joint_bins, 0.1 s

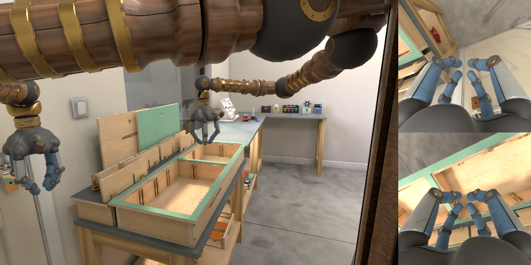R joints 50 74 -88 107 75 -96 11, 657 -227 172, 0 0 -100, 71 71 0, 24, tips 0 -23 178, 20 0 177, 0 20 177, -20 0 177. L joints 61 83 -93 89 83 -86 -16, 719 448 169, 0 0 -100, -71 71 0, 26, tips 0 23 178, 22 0 178, 0 -22 178, -22 0 178. Torso joints 399. Base. Camera -47 561 452, 67 -71 -22, -73 -68 -3

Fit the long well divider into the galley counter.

128 128 128 128 128 128 128 36 128 128 128 128 128 128 128 128 128 128 128 128 128 128 128 128 128 128 128 36 128 128 128 128 128 128 128 128 128 128 128 128 128 130 122 129
